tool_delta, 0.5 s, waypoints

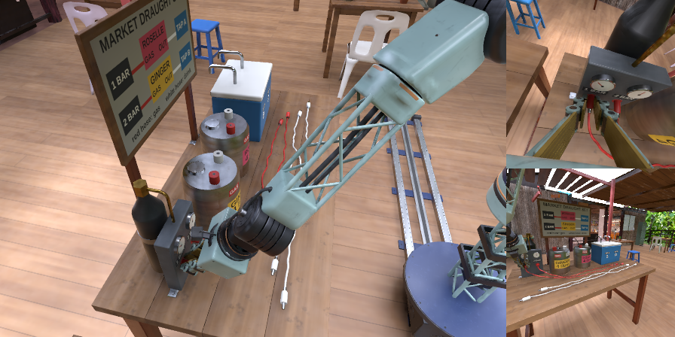R -153 741 446, -53 81 27, 22 -18 96, 16. Camera 851, 1 68 73, 100 -1 0

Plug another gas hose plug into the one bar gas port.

R501500501500501500517
